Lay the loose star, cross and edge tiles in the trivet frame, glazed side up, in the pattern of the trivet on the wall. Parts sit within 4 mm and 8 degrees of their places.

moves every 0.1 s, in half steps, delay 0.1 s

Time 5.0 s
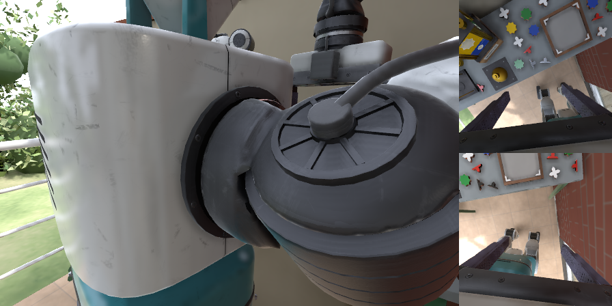C513 R542525336500600500567500426128e585470276 L511527415500600500568500426128e439473433

hold
B500500503
B500500509
B500500518
B500500528
L497500501 B500500537
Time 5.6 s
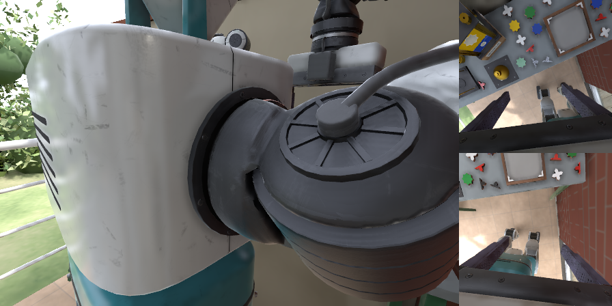C513 R541525340500600500571500430128e587470282 L506527417500600500571500430128e433473431

R499500502 B500500544
B500500552
B500500559
B500500565
B500500570
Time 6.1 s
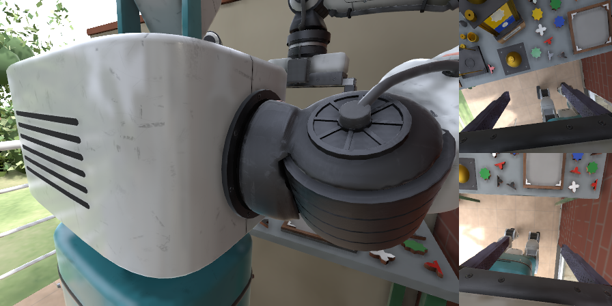C513 R534525354500600500584500446128e591470306 L483527422500600500584500446128e409473421

B500500574
B500500577
L498500499 B500500580
B500500581
B500500581
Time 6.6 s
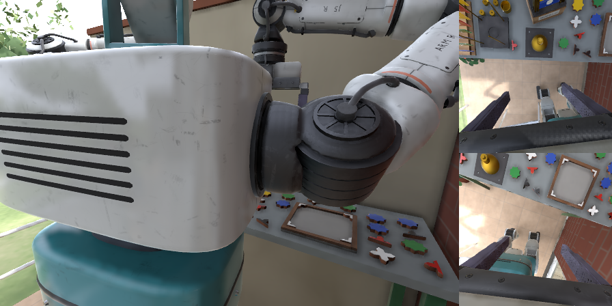C513 R519525371500600500596500473128e587470342 L450527421500600500596500473128e380473398

L500500500 B500500580
B500500578
B500500574
B500500570
R500500500 B500500565
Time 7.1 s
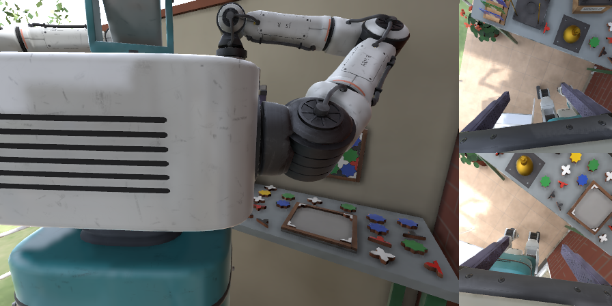C513 R500525383500600500600500502128e574470375 L420527411500600500600500502128e359473369

B500500559
B500500552
L502500501 B500500545
B500500537
B500500529
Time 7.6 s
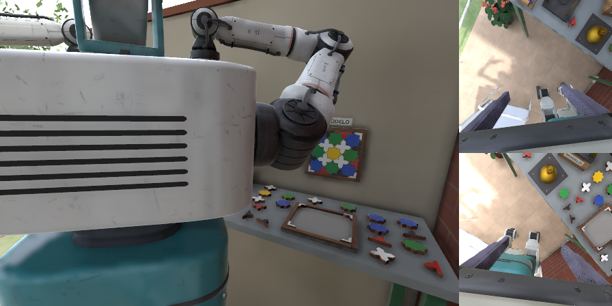C513 R486525387500600500598500521128e560470393 L402527400500600500598500521128e351473347

B500500520
R503500499 B500500510
L502500501 B503500502
B513500499
B528500500
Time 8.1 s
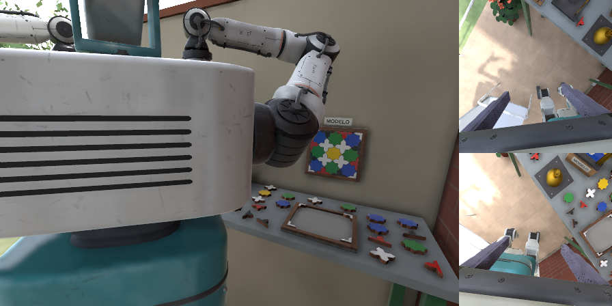C513 R483525389500600500597500524128e557470399 L399526399500600501597500525128e349473345

B541500501
B551500501
B558500500
B560500500
B558500500
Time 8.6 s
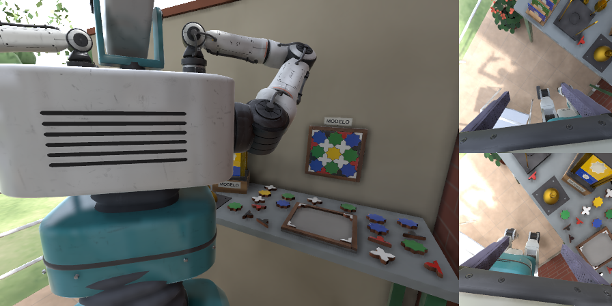C513 R476525416500600500597500524128e550470426 L392527426500600500597500525128e342473371

B552500500
L501498498 B543500500
B531500500
B517500500
B505500499
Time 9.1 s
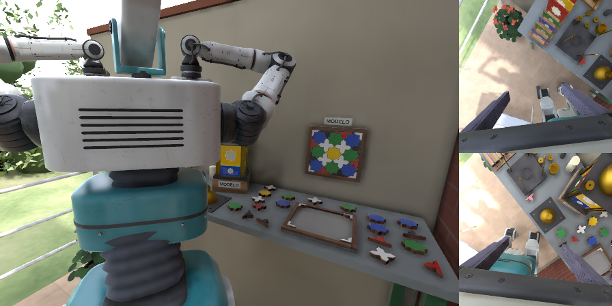C513 R471525437500600499597500524128e545470445 L387527447500600500597500525128e338473391

B499500493
B499500483
B500500474
B500500465
L502500501 B500500456
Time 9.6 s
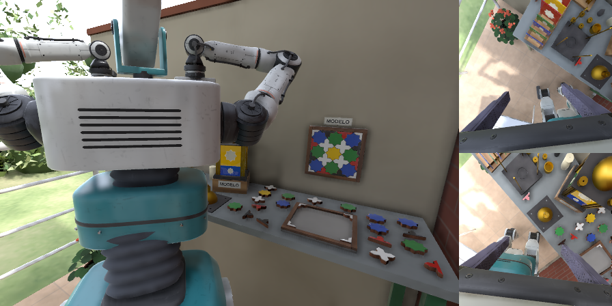C513 R477525435500600500599500517128e551470439 L393527452500600500598500517128e340473400

B501500449
R502500501 B501500442
B500500436
B500500430
B500500426
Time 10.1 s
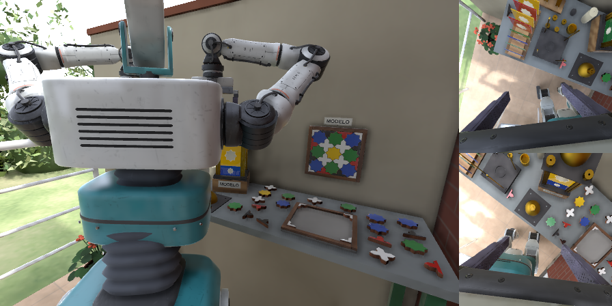C513 R493525429500600500600500494128e566470416 L416527464500600500600500495128e352473426

R501500498 L502500501 B500500423
B500500421
B500500419
B500500419
B500500420
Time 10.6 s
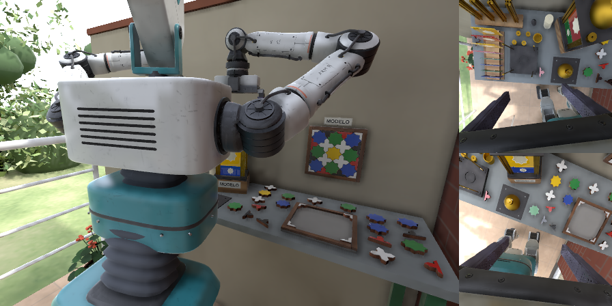C513 R512525415500600500593500465128e578470381 L449527472500600500594500465128e377472455

B500500423
B500500426
B500500430
B500500435
B500500442
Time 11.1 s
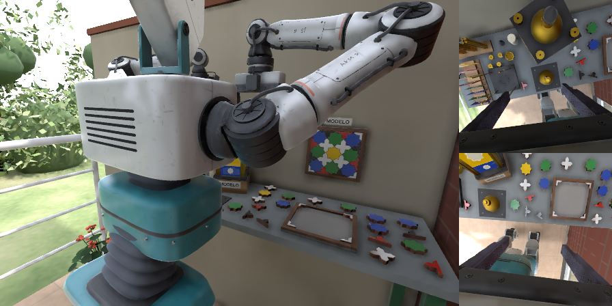C513 R524525398500600500580500440128e578470347 L479527470500600500580500441128e405472474

B500500449
B500500456
L497500501 B500500464
R499500502 B500500473
B500500482
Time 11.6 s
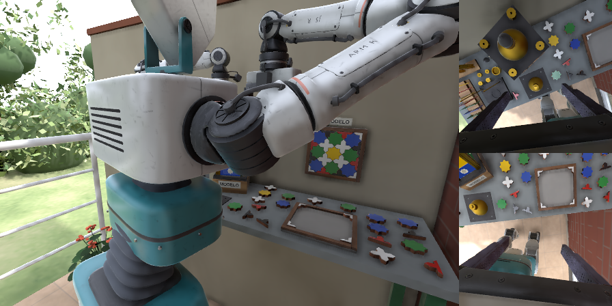C513 R529525387500600500570500428128e574470328 L495527465500600500570500429128e423473481

L497500501 B500500492
hold
hold
hold
hold
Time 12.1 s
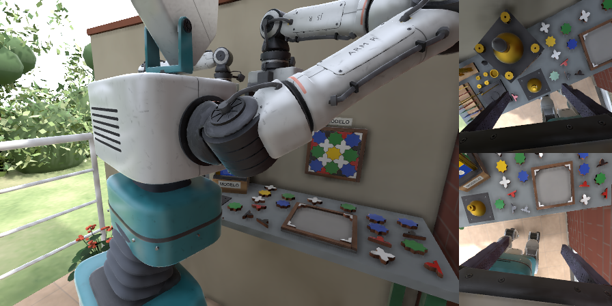C513 R529525387500600500569500428128e574470327 L496527465500600500569500428128e424473481

R522504495504506500460 L481506517500506500460
R546510491511514501460 L460512536501512498460
R567514485514520502460 L444518553502516496460
R581514483517524501500 L432520563504520497500
R588516482518526500460 L427522569503522499460e423544503
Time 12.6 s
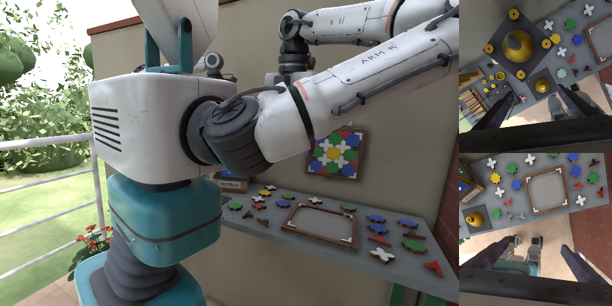C513 R543527384499599511558509419105e577480312 L485530475502600501560500420088e411481484

R588516482518526500465 L427522569503520499460e426544498
R588516482518526500500 L427522569503520499460e427548494
R588514482518526500500 L427522569503522499470e434548490
R588516482518526500500 L427522569504522497500e438546486
R588516482518526500500 L428522567504522497500
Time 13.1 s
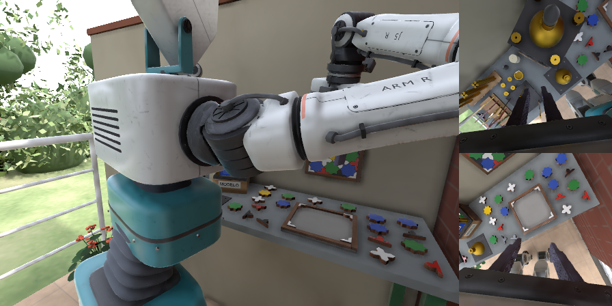C513 R567532379503596528536525410070e575495291 L465536494505600502543499409028e391494482

R589514481518526500500 L426522567503522499500
R591514481518528500500 L425522568503522499500
R591514481518528500500 L428522567501522498500
R586514481515526501500 L426522567501520498500
R571512485513520500500 L424522566503520499500
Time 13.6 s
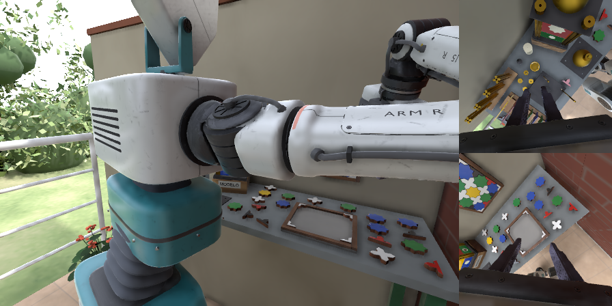C513 R592536373510590542513540409070e569506279 L445542513508600501523499403028e380505477

R552508489510514498500 L424524566503522499500
R525504494505508498500 L423526563502522501500
R507500499 L421526560502522501500
L418526556501524503500
L415524553503524504500
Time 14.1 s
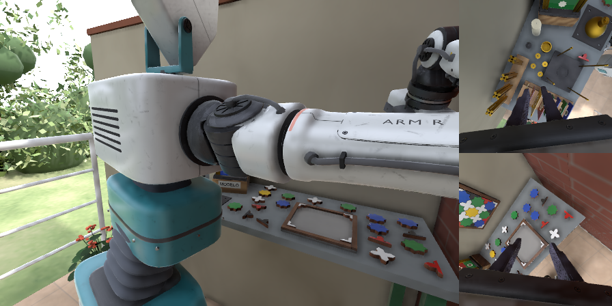C513 R599537372514588545507545411070e567508276 L423549529509600499502499400028e375510474

L414526550504522506500
L412526549503522508500
L412530549503524508500
L416534546503524508500
L426544538503524508500
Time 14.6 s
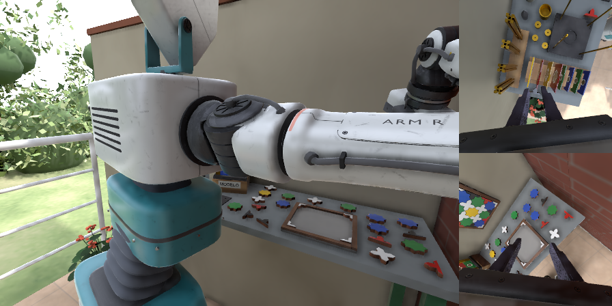C513 R599537372514588545508545411070e567508276 L399558542503600499481499402028e375510474

L441556531504522506500
L465574519503520504500
L489586504503516504500
L508594493504514502500
L518592486502512501500
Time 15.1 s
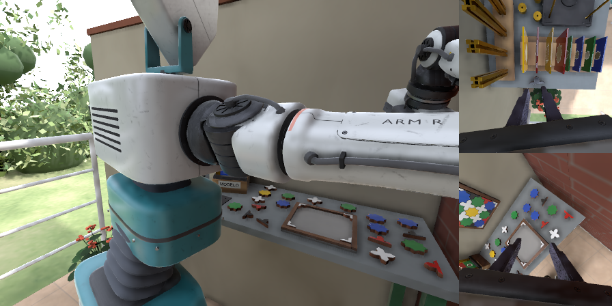C513 R599537372514588545508544411070e567508276 L391579545500600500464500407028e374512472

L517572488500508500500
L515546492501506498500
L507522495
L501506498
hold
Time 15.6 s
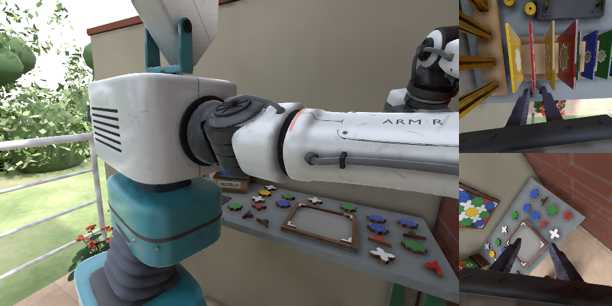C513 R599537372514588545508544411070e567508276 L394590543500600500459500409028e373513471

hold
L500524500
L500544500500500500472
L500534500
L500512500
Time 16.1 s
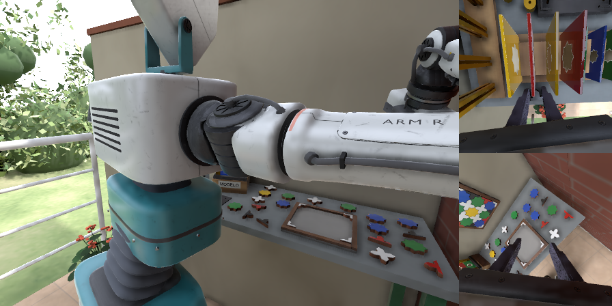C513 R599537372514588545508544411070e567508276 L394596543500600500459500409028e374513472

hold
hold
hold
hold
hold
L500476500
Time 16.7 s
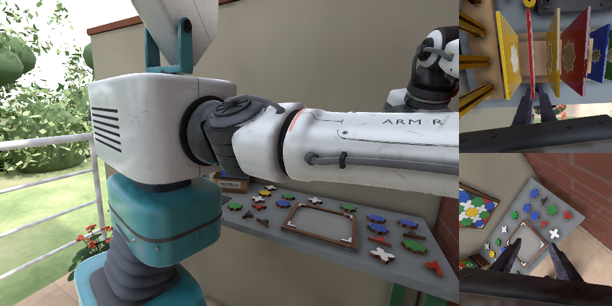C513 R599537372514588545508544411070e567508276 L393596543500600500459500409015e374513472

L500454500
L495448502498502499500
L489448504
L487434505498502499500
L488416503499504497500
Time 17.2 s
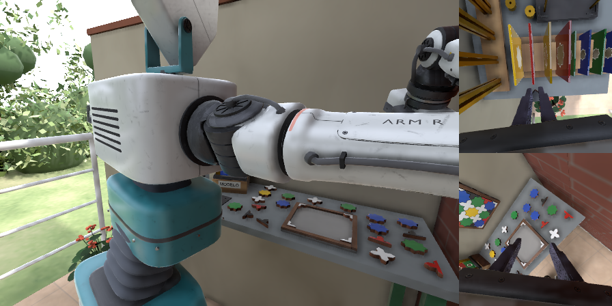C513 R599537372514588545508544411070e567508276 L392584544501600500458500409015e373513471

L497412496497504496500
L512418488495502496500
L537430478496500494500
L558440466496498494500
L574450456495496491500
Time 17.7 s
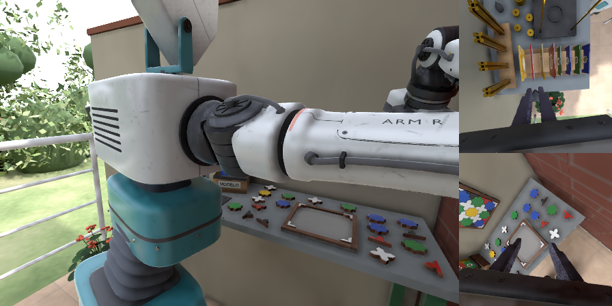C513 R599537372514588545508544411070e567508276 L398561539506600498457500410016e373512471

L584462449494496490500
L588470445494496490500
L589472443495496491500
L587472439495496491500
L583476438
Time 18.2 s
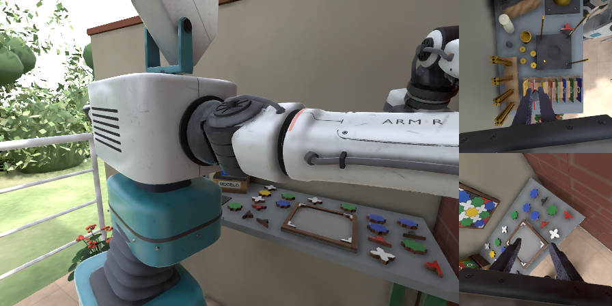C513 R599537372514588545508544411070e567508276 L421551525514599495461500408015e372511471

L582480435497500496500
L580484430
L577490426498502499500
L576496425498504499500
L576500425498504499500
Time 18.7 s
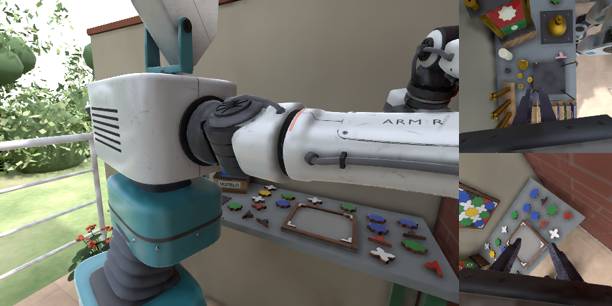C513 R599537372514588545508544411070e567508276 L442547506514599494460501408015e374510473

L576504423499504502500
Re500502500 L575510423e531480524
L574514424499504502500
L571516425
L571524425499504502500
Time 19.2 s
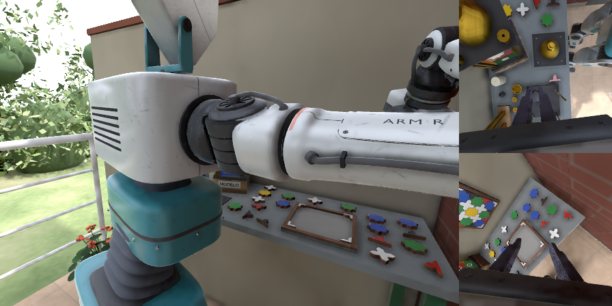C513 R599537372514588545508544411070e567508276 L462550485511599495457500410015e383505479

L572526428e560470528
L574526429499504502500
L577526432502504501500
L578530435502502501500
L579530440
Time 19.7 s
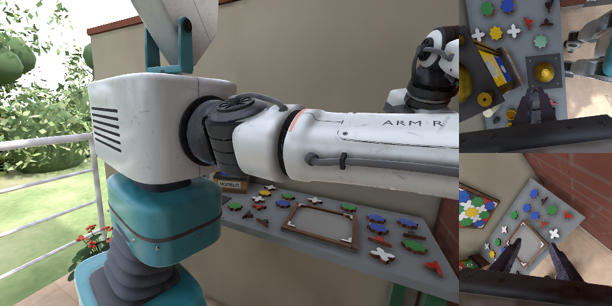C513 R599537372514588545507544411070e567508277 L483558466509600496454500411015e404498488

L580530443499502502500
L584532445501502503500e616484509
L586532446e614484499
L585532447502500501500e611490491
L584532449502502501500
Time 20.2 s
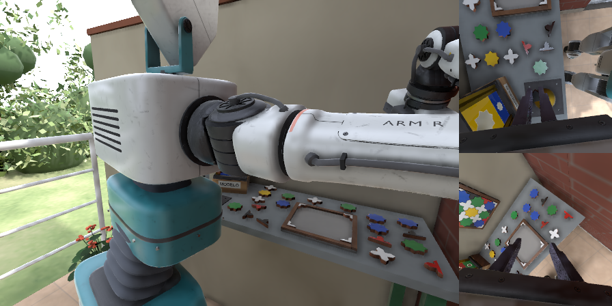C513 R599537372514588545507544411070e567508277 L505567450506600497454500411015e436494489

L584532449
L587532448500502500500
L587532448502502501500
L586532450502500501500e595510454
L586532450502500501500e592514446
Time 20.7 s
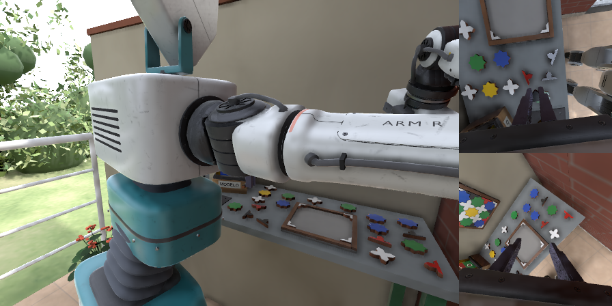C513 R599537372514588545507544411070e567508277 L528576436503600498452499412015e465497479

L586532450502502501500e588522440
L586534450502502501500e582526435
L585534452502502501500e577524428
L585532452
L584530454503502499500
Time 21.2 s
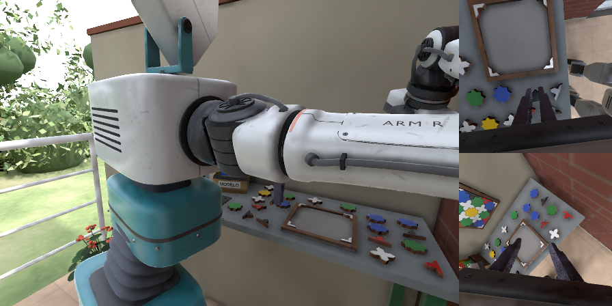C513 R599537372514588545507544411070e567508277 L549584423500600499451499413015e483502464

L568526464
L550518475503500499500
L527508491
L507502499
hold
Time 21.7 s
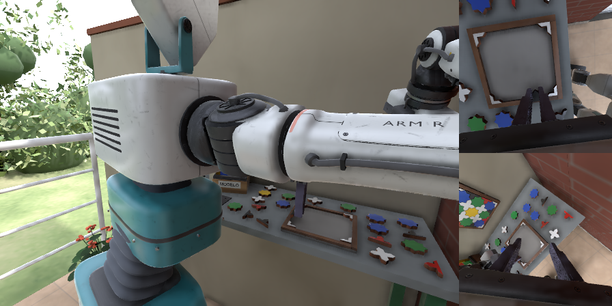C513 R599537372514588545508544411070e567508277 L562589415500600500451500413015e495509447

hold
hold
hold
L502508501
L504516500
L503524499
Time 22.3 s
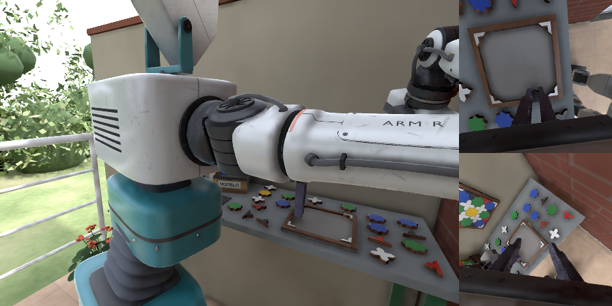C513 R599537372514588545508544411070e567508277 L562590415500600500451500413015e495510447

L502524501500500500510
L501516503500500500508
L500506500
hold
hold
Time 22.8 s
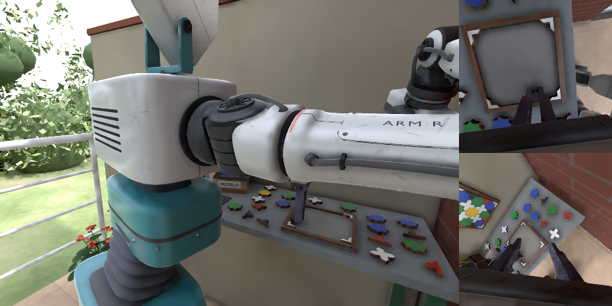C513 R599537372514588545508544411070e567508277 L563594415500600500451500413021e496513446

hold
hold
hold
L500500500500500500477
hold
hold
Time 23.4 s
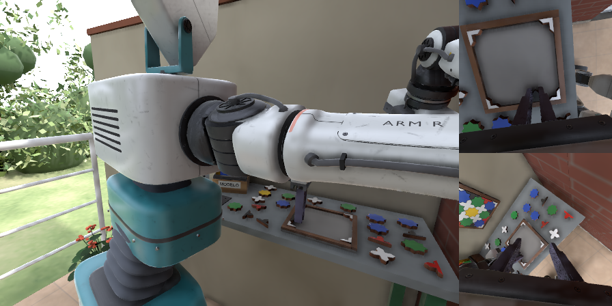C513 R599537372514588545508544411070e567508277 L563594415500600500450500413015e496513446

hold
L499500502
L498500504
L497500505500500500510
L498500504500500500508
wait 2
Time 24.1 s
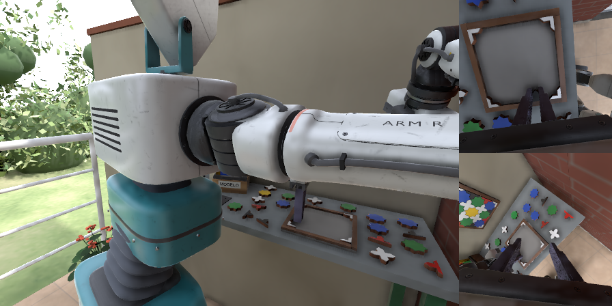C513 R599537372514588545508544411070e567508277 L562594416500600500450500413015e495512447

hold
hold
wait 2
L500486500
L496472500500500500505
L477472511
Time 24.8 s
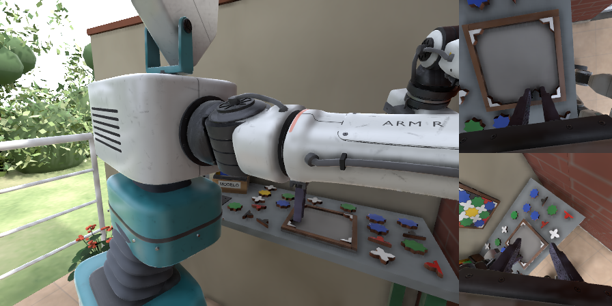C513 R599537372514588545508544411070e567508277 L562592416500600500450500413023e495512447

L453476524
L431476538e455468571
L415474544499498502500e440466580
L407474546e432468578
L407474546499498502500e425470573
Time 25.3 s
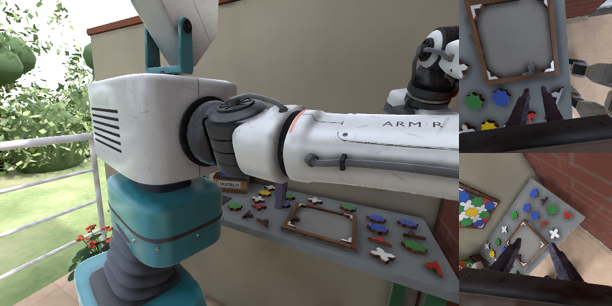C513 R599537372514588545508545411070e567508277 L543584425501600500451500413028e481503467

L406476548e422472565
L406476548499498502500
L406478548
L406478548501498503500
L404478547
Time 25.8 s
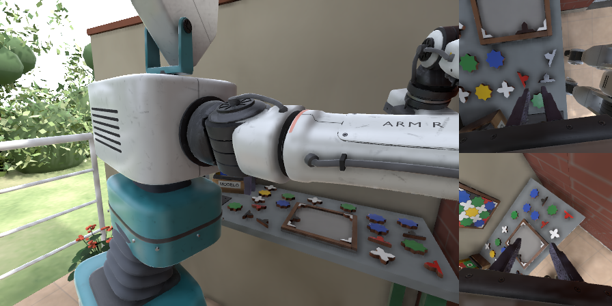C513 R599537372514588545508545411070e567508277 L518578438501600500453500412028e458497483

L406478548e399488536
L406480548499498502500e393492529
L404482547e389494520
L404486547501498503500
L404488547
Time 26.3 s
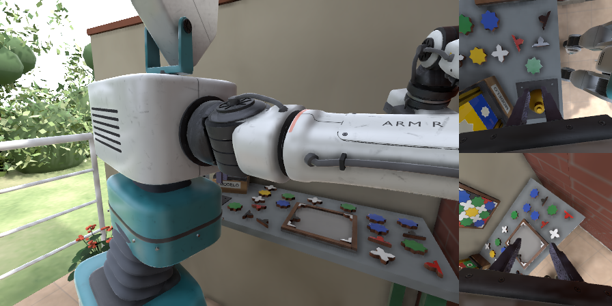C513 R599537372514588545508545411070e567508277 L492572451501600500454500411028e427496490

L404496547
L404510547
L409530543
L414548536
L420562533
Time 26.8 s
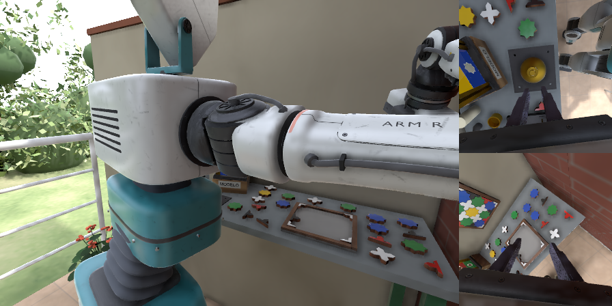C513 R599537372514588545508545411070e567508277 L467578463501600500454500411028e395505485

L429568528
L444558520
L460542514
L480522508
hold
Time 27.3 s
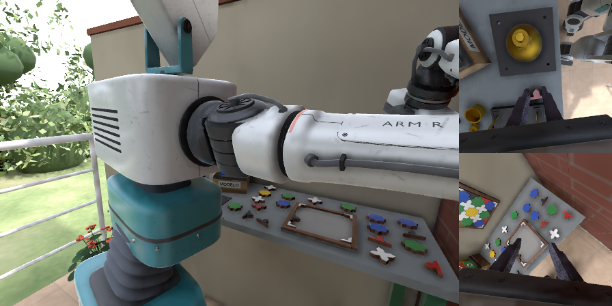C513 R599537372514588545508545411070e567508277 L453591468500600500454500411028e380512477

hold
L500500500
L500504500
L498522499
L497536496
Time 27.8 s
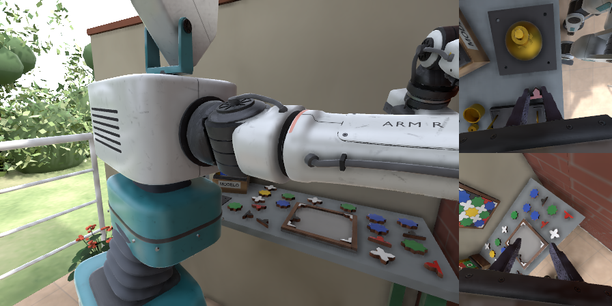C513 R599537372514588545508544411070e567508277 L453593468500600500454500411028e380512477

L497528496
L500510500500502500500
L500500500
L500498500500500500472
hold
hold
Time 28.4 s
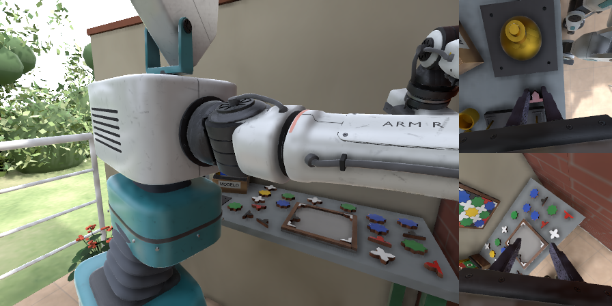C513 R599537372514588545508544411070e567508277 L453596467500600500454500411028e380513478

hold
hold
hold
L500498500
L500478500
L503456499
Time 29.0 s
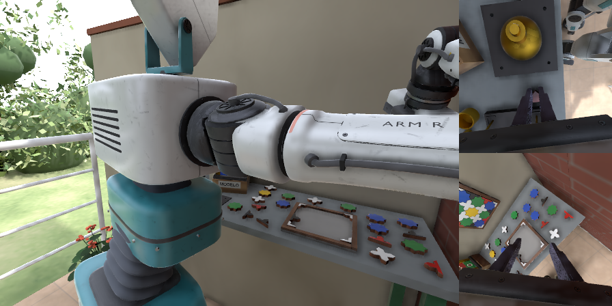C513 R599537372514588545508544411070e567508277 L453596467500600500454500411015e380513477

L520450494
Re502500501 L539452488e543476530
L561446483
L575438478500502500500
L584442472
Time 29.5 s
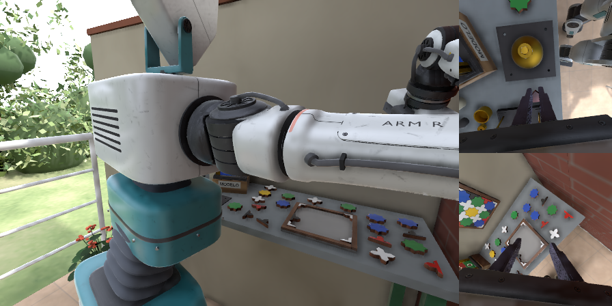C513 R599537372514588545508544411070e567508277 L463581465500600500454500411015e394506485

L592454471
L597472469e616458522
L600486468
L600498466498502499500
L603506465
